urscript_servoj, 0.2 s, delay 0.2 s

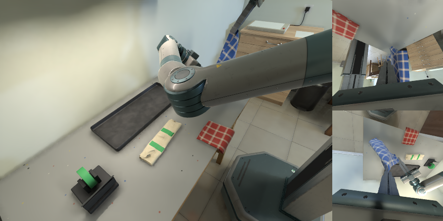R joints 87 36 -69 137 -103 89 -82, 495 -57 1146, 36 33 -87, -9 94 32, 2. L joints 67 35 -76 87 122 -84 -82, 521 77 972, -52 -58 -63, 77 -64 -5, 2. Torso joints 775. Base. Camera 259 740 1378, 47 -57 -67, -79 -61 -5
servoj([1.5186, 0.6248, -1.2102, 2.3957, -1.7941, 1.5548, -1.4379]) # right
rq_move(251) # right
servoj([1.1620, 0.6195, -1.3219, 1.5253, 2.1299, -1.4603, -1.4334]) # left
rq_move(251) # left
set_torso([0.775])
set_base([0.000, 0.000, 0.0000])

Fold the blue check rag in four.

servoj([1.5066, 0.6162, -1.2043, 2.3615, -1.7407, 1.6011, -1.1713]) # right
rq_move(255) # right
servoj([1.1957, 0.7146, -1.3193, 1.6848, 2.0605, -1.3602, -1.2824]) # left
rq_move(255) # left
set_base([0.000, 0.000, 0.0003])
